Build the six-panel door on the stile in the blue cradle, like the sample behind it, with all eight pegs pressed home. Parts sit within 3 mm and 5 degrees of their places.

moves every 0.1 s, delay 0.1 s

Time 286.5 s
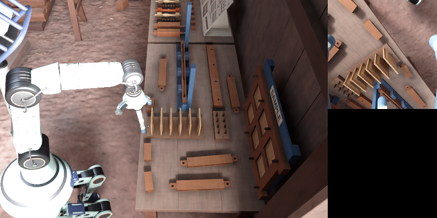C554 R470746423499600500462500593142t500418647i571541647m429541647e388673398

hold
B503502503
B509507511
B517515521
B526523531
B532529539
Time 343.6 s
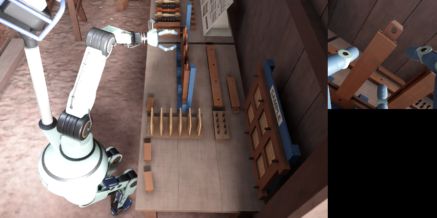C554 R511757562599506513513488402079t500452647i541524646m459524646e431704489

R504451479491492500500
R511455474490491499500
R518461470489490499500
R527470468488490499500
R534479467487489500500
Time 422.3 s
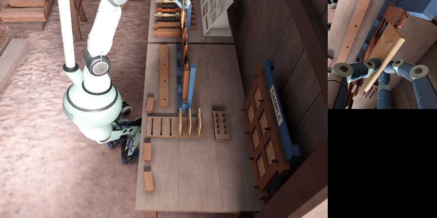C554 R524725583506600499600494499002t500489645i505507643m495506643e445680543

R504500500500500499500
R508500500500499498500
R509501500
R507501500
R505502498502500500500
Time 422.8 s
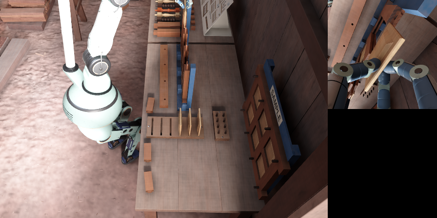C554 R527725583508600499600492500002t500489645i505507643m495506643e446680543

R502502497503500500500
R500503496503500500500
R500504496503500499500
R500505497
R500505499499500500500
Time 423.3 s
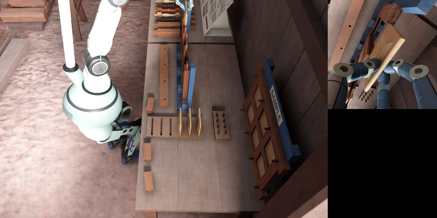C554 R528727582509600504600492500002t500489645i505507643m495506643e446680542

R500506503497500501500
R500506506496500500500
R500504504497500500500
hold
R500500500
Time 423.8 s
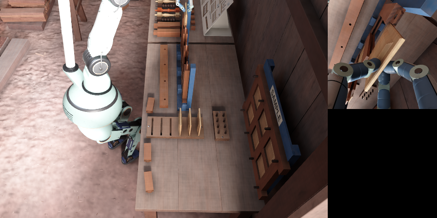C554 R528730583508600499600492500002t500489645i505507643m495506643e447680543

hold
R500502501
R500510500
R500521500
R500531500
R500540500500501500500
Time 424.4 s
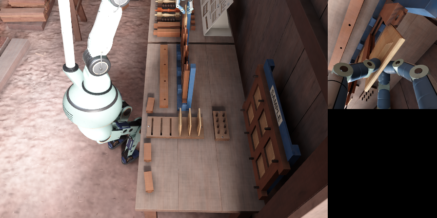C554 R528735583508600499600492500002t500489645i505507643m495506643e446680543

R500543500
R500544500
R500544500
R500544500500500501500
R500543500
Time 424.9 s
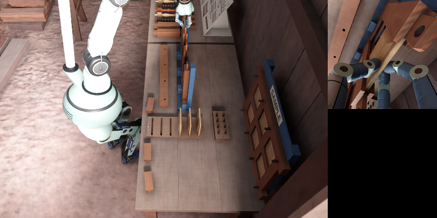C554 R528758583508600499600492499002t500489645i505507643m495507643e447681544

R500542500
R500537500
R500532500
R500523501
R500515501
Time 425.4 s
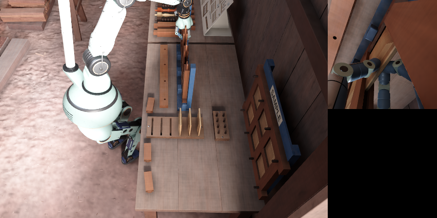C554 R528780583507600499600493499002t500489645i505507643m495507643e452684546

R499507500
hold
hold
hold
R500500500t500515492i485489489m516489489
Rt500499500i499500500m501500500
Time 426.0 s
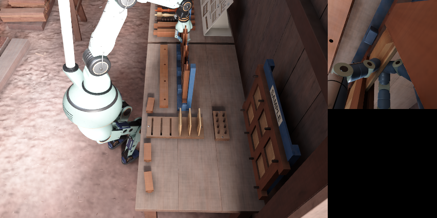C554 R528784583507600499600493499002t500489645i505507643m495507643e453685547

Rt500498500i502501500m498501500
Rt500496500i503502500m497502500
Rt500494499i506502500m494502500
Rt500493500i507502502m493502502
Rt500495500i508502502m492502502
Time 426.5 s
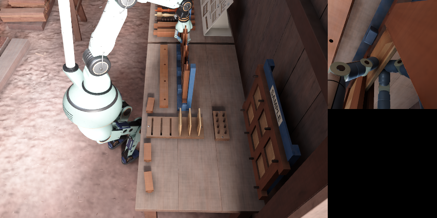C554 R528784583507600499600493499010t500484646i508509644m492509644e453685547

Rt500498501i506501502m494501502
R500494500
R500485500i503500501m498500501
R500474500
R500463500m499500500
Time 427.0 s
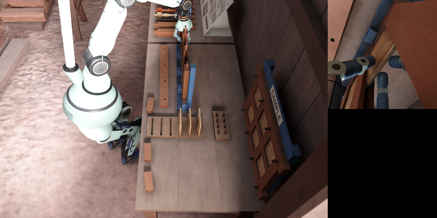C554 R528781583507600499600493499023t500480646i516510646m484510646e452684546

R500457500
R500457500
R501460500
R501465500
R500472500
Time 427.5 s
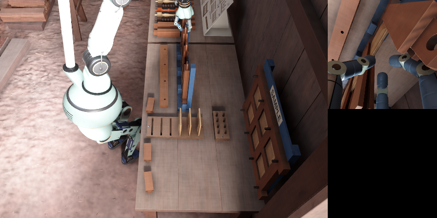C554 R528760583507600499600493499024t500480647i518510646m483510646e448681544

R499481500
R500489500
hold
hold
hold
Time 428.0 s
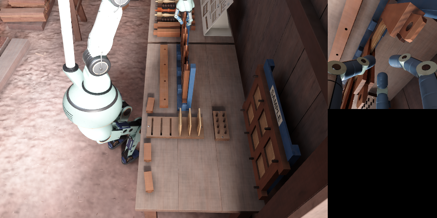C554 R528750583507600499600493499024t500480647i518510646m483510646e447680543

hold
R499488502500500498500t500488500i511506500m489506500
R494477504500499497500t500481500i517510500m483510500
R479476504500500496500i515509500
R465484503
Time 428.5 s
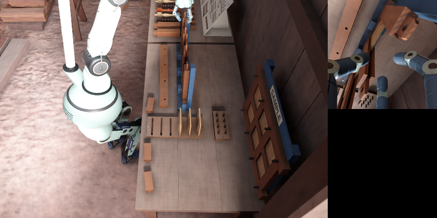C554 R526744585510600499600490500049t500466647i528516647m472516647e445679543

R460505501501502500500
R463527499501502503500
R471541498501502504500
R480546498501502504500
R487550499500502504500
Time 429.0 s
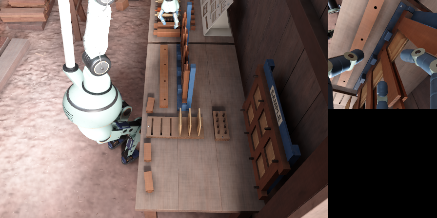C554 R507754584508600500600492496063t500461647i534520647m466520646e432674536

R492552500500501503500
R495553500500501502500
R497551500500501502500
R495546500
R494538499501501502500
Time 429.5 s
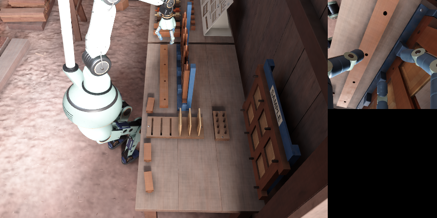C554 R503783584503600500600497494063t500461647i534520647m466520646e438676541

R493527498
R495517499
R497508500500500500500
hold
hold
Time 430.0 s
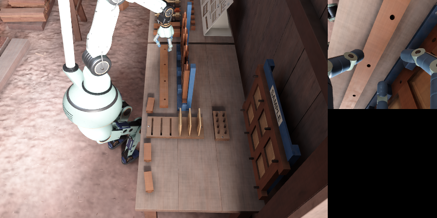C554 R501793584502600500600498493063t500461647i534520647m466520646e442679544

hold
B498499500
B492495500
B484490500
B476484500
B468479500
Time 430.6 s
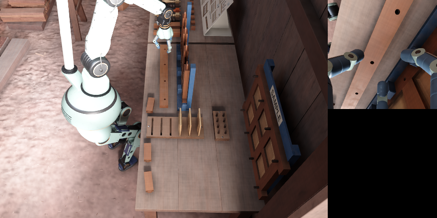C554 R499793579502600500600498493063t500461647i534520647m466520646e441679540

B461474500
B455471500
B451468500
B447466500
B445464500
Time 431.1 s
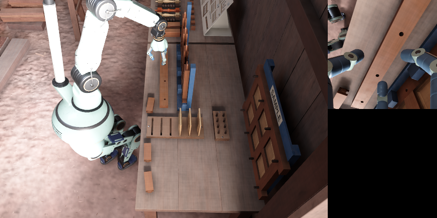C554 R491793552502600500600498493063t500461647i534520647m466520646e433679515

B444463500
B445464500
B447465499
B450467499
B454470500
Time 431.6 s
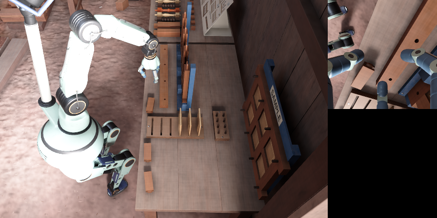C554 R480793518502600500600498493063t500461647i534520647m466520646e422679481

B459474500
B465478500
B473482500
B481487500
B489493500
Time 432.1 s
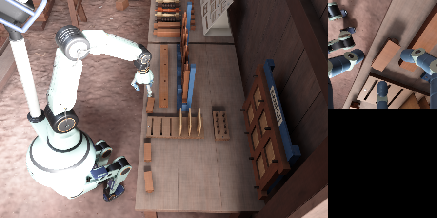C554 R473793495502600501600498493063t500461647i534520647m466520646e415679457

hold
hold
hold
hold
hold
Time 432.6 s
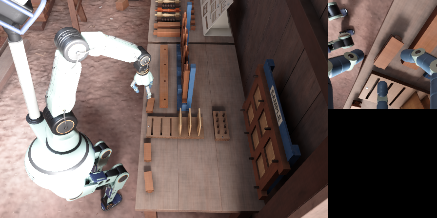C554 R473793494502600500600498493063t500461647i534520647m466520646e414679454

hold
hold
R505509499
R511518497500501501500
R515523497
R515523497500501501500
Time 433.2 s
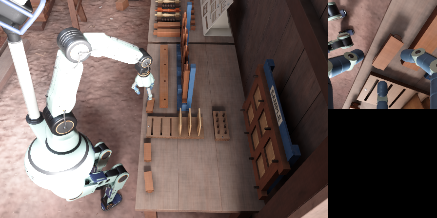C554 R475797493501600500600499492063t500461647i534520647m466520646e417680456

R512519497
R508514498500501500500
R504507499
hold
hold
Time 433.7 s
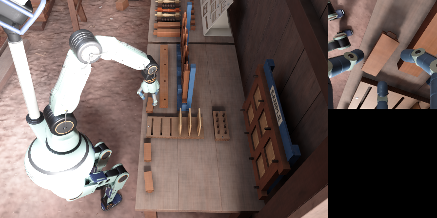C554 R481806492500600500600500491063t500461647i534520647m466520646e425685459

hold
R501508497
R503516494500501500500
R503522494
R502523496
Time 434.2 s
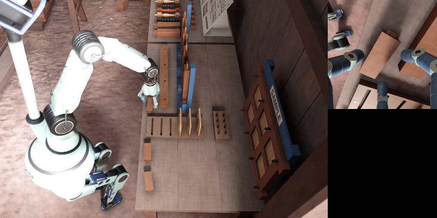C554 R482810490500600500599500490063t500461647i534520647m466520646e427686460

R501519498
R500513500
R500506500500500500500
R500502500
hold
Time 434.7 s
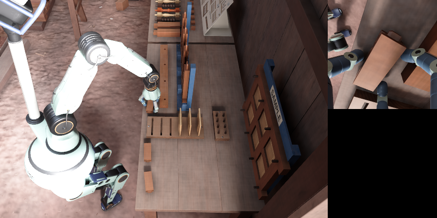C554 R482818490500600500599500490063t500461647i534520647m466520646e431690462

Rt500506500i495497500m505497500
Rt500503499i496498499m503498499
Rt500513497i483490495m516490495
Rt500505500i496498500m504498500
Rt500503501i498499501m502499501
Rt500496501i500499502m500499502
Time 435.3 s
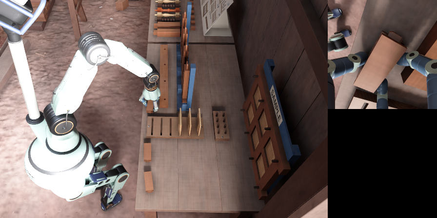C554 R482818490500600500599500490044t500468645i524515645m475515644e431690462

Rt500504499i496496499m504497499
Rt500517494i480488491m520488491
Rt500530487i468481479m532481480
Rt500532485i468480477m532480478
Rt500533484i477479482m523480483
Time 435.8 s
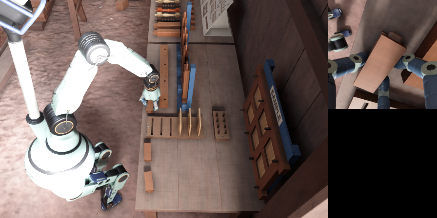C554 R482818490500600500599500490032t500469646i514514643m485514643e431690462

Rt500534483i488478488m513479488
Rt500533484i490477489m510478489
Rm510477489
Ri491476488m509477488
hold
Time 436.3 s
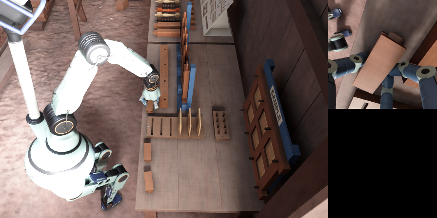C554 R482818490500600500599500490024t500469646i506514640m494513640e431690462

Rt500534483i492475488m508476488
R500498500
R500487500i494475489m507476489
R500475502501502500500i495474489m506475489
R501470508504507498500
R503472515508512496500i496474490m504475490
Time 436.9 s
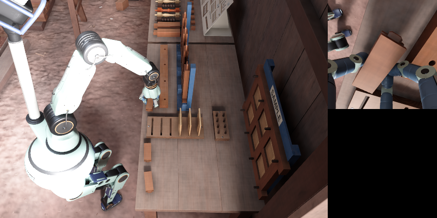C554 R482812490500600501599500489024t500469646i506513640m494513640e428687460

R504477518510515496500
R504482518510515496500t500535482i497473490m503474490
R505485518510515496500
R505487517510515496500i498472490m502474490
R506487516510515496500
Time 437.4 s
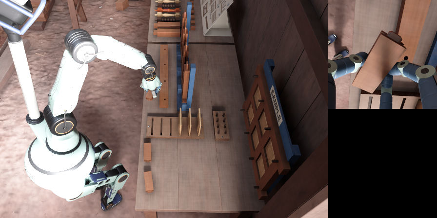C554 R484801500509598516593497463024t500469646i506513641m493513641e421682456

R506487516510516496500i499472491m501473491
R507487516511516496500
R507487515511515495500
R506486514511515495500
R506486514511515496500
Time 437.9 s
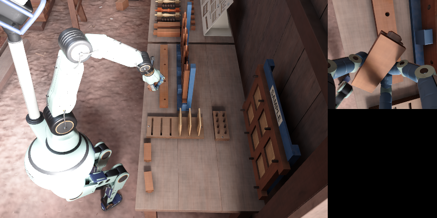C554 R488794509524593530578500437024t500468646i507512642m492512642e416680455

R507486514511515496500
R507486515511515496500
R507485515512514496500
R507485514512513496500
R506485515512514496500
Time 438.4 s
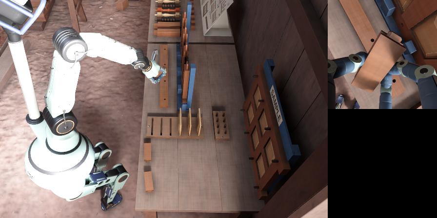C554 R492785517540583539558510419024t500468646i507512642m492512642e412678453

R506485516513514496500
R506486515513513496500
R506486515513513495500
R505486516514512495500
R505487515514512496500
